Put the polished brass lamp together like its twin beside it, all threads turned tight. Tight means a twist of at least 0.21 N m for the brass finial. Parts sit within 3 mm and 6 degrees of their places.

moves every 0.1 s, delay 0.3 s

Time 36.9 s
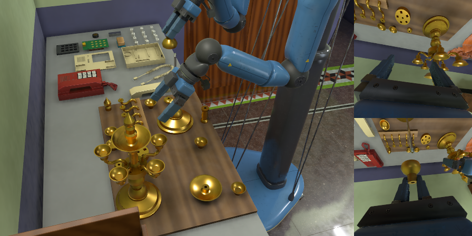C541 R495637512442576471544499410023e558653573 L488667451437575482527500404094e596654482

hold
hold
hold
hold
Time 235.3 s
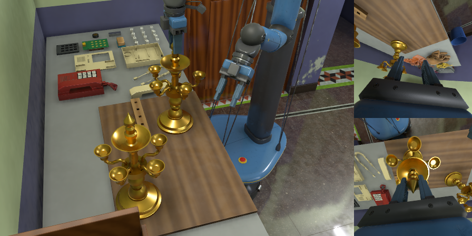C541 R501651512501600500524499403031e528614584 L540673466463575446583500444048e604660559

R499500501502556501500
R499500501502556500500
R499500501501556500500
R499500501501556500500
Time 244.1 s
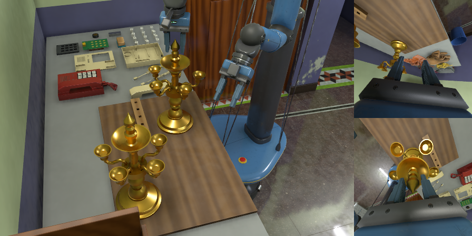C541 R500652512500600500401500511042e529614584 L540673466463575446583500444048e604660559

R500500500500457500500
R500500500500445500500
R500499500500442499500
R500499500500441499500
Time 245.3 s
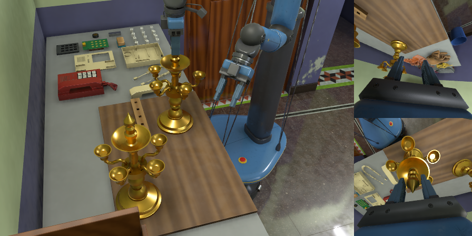C541 R500652512500600501508501400042e529614584 L540673466463575446583500444048e604660559

R500500500500442499500
R500499500499442500500
R500499500499441500500
R501500501500441500500
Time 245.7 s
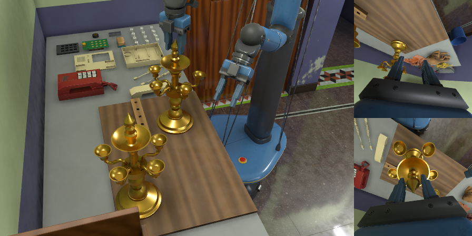C541 R500652512500600501588500452042e529614584 L540673466463575446583500444048e604660559

R500500500500442500500
R500500500500442499500
R500499500500441499500
R500499500500441500500
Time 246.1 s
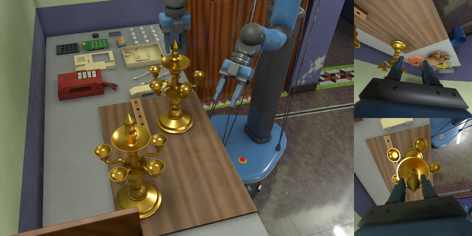C541 R500652512500600500593500538042e529614584 L540673466463575446583500444048e604660559

R500500500500442500500
R501500501500442500500
R501500501499441499500
R500500500499441499500
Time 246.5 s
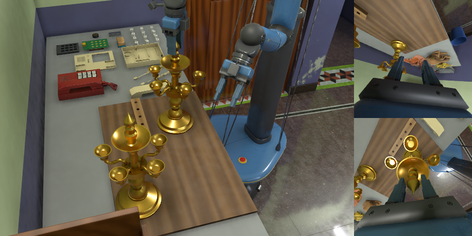C541 R500652512500600501529499596042e529614583 L540673466463575446583500444048e604660559

R499499500500443500460
R500499500500461500500
hold
hold
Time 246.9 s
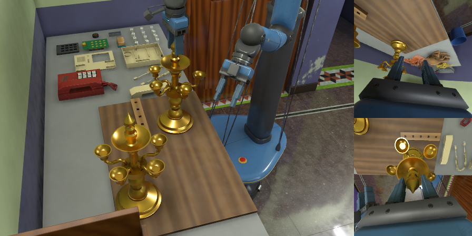C541 R501652512501600500454500589042e529614584 L540673466463575446583500444048e604660559

R500500501500500500500
hold
R500500501500501500500
R500500501500520500500
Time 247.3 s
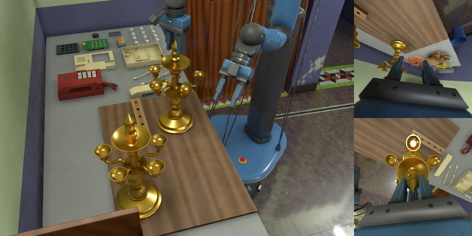C541 R500652512500600501420500560034e529614584 L540673466463575446583500444048e604660559

R500500500500544500500
R500500500500555501500
R500500501500558501500
R500500501501559501500
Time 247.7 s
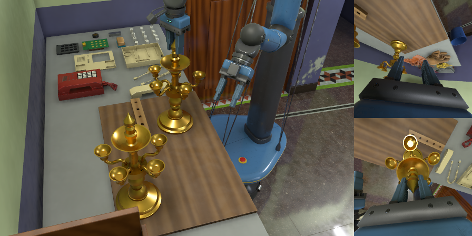C541 R500652512500600500434500575031e529614584 L540673466463575446583500444048e604660559

R500500500501559500500
R500500501501559500500
R500500501501558500500
R500500500501559500500
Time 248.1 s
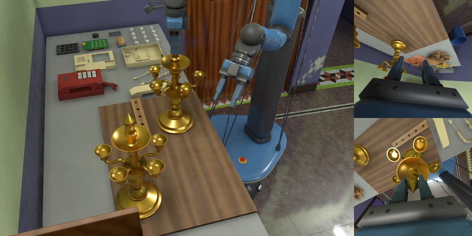C541 R500652512500600500516500599031e529615584 L540673466463575446583500444048e604660559

R500500500501559500500
R500500500501558500500
R500500500501558500500
R500500500501559500500
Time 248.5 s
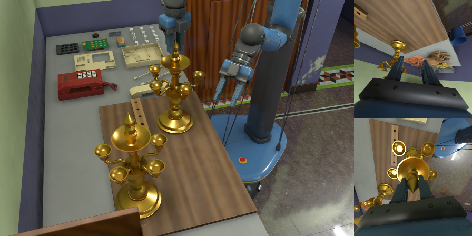C541 R500652512500600500587500550031e529615584 L540673466463575446583500444048e604660559

R500500500500559500500
R500500500500559501500
R500500500500558501500
R499500500501558501500
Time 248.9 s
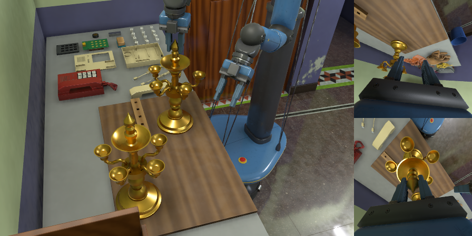C541 R501652512500600501594500465031e529614584 L540673466463575446583500444048e604660559

R499500500501559501500
R499500500501559501500
R499500500501559501500
R499500501501559501500
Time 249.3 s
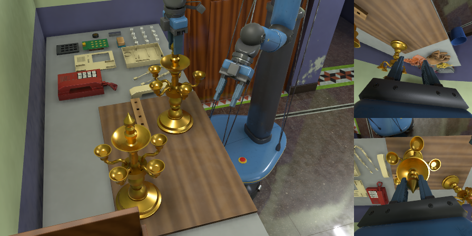C541 R501652512501600500543500410031e529614584 L540673466463575446583500444048e604660559

R500500501501558500500
R500500501501558500500
R500500501501559500500
R500500501501559500500
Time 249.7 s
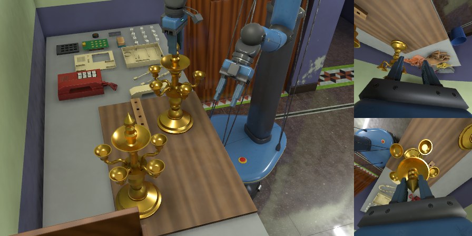C541 R501652512500600500447500415031e529615584 L540673466463575446583500444048e604660559

R500500501501557500500
R500500501501539500500
R500500501501516500500
hold
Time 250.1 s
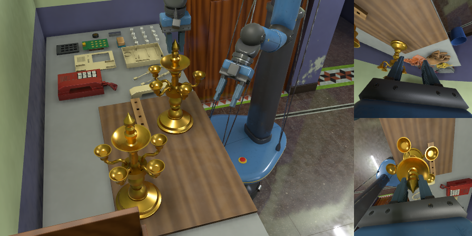C541 R500652512500600500401500487031e529615584 L540673466463575446583500444048e604660559

hold
R500500501500500500511
hold
hold
hold
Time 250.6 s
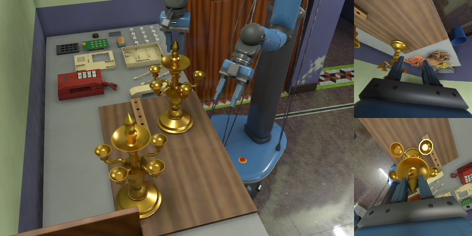C541 R500652512500600500401500512031e529614584 L540673466463575446583500444048e604660559

R500499500500498500500
R500500500500480500500
R500500499500457499500
R500500500500444499500
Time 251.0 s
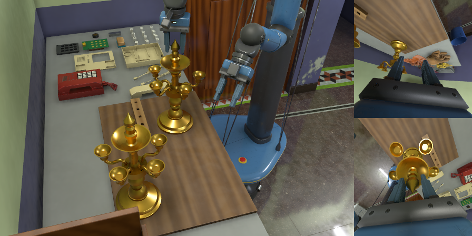C541 R500652512500600501401500511042e529615584 L540673466463575446583500444048e604660559

R500499500499442500500
R500499500499441500500
R501499500500441499500
R500500500500441499500
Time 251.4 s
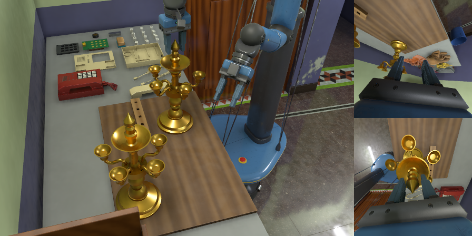C541 R500652512500600501409501459042e529614584 L540673466463575446583500444048e604660559

R500500500500442500500
R500500501500441500500
R501500501500441499500
R500500500500442499500
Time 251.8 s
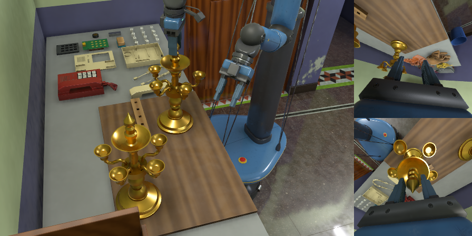C541 R500652512501600500474501403042e529614584 L540673466463575446583500444048e604660559

R500499500500442500500
R500499500499441500500
R500500500500441499500
R500500500500441500500
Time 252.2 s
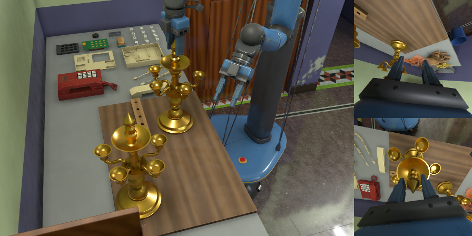C541 R500652512500600501567500426042e529614584 L540673466463575446583500444048e604660559

R500499500500442500500
R500500501500442499500
R500500501500441499500
R500500500499441500500
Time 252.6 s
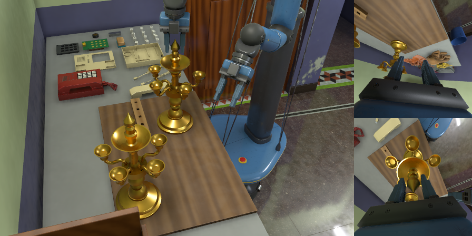C541 R500652512500600500600500505042e529614584 L540673466463575446583500444048e604660559

R501499500499441500500
R501499500500441500500
R500500500500442500500
R500500500500442499500
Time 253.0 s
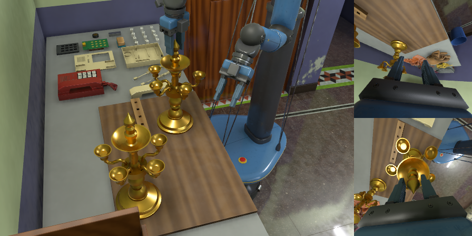C541 R500652512500600500559500581042e529614584 L540673466463575446583500444048e604660559

R500500500500441499500
R500499500500441500500
R500499500499443500460
R500500501499462500500
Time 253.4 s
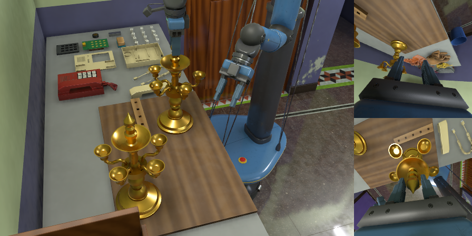C541 R500652512501600501475499597042e529614584 L540673466463575446583500444048e604660559

R500500501500485500500
hold
hold
hold
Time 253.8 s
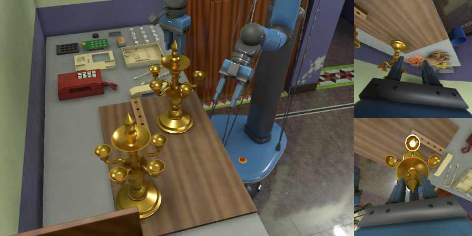C541 R500652512500600500420500560042e529615584 L540673466463575446583500444048e604660559

hold
hold
R500500500500501500500
R500500500500520500500
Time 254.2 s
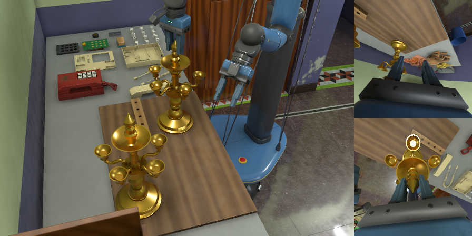C541 R500652512500600500420500559031e529614584 L540673466463575446583500444048e604660559

R500500500500543500500
R500500500500555500500
R500500500500558501500
R500500501501559501500
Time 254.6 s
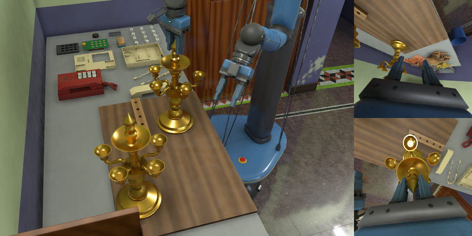C541 R500652512500600500427500569031e529614584 L540673466463575446583500444048e604660559

R500500501501559500500
R500500501501559500500
R500500500501559500500
R500500500501558500500
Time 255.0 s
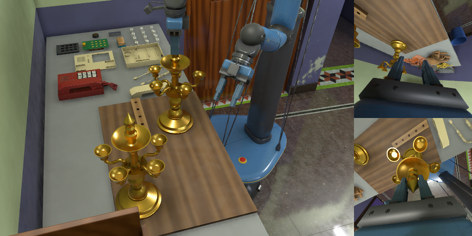C541 R500652512500600500504500600031e529615584 L540673466463575446583500444048e604660559

R500500500501559500500
R500500500501559500500
R500500500501558500500
R500500500501558500500
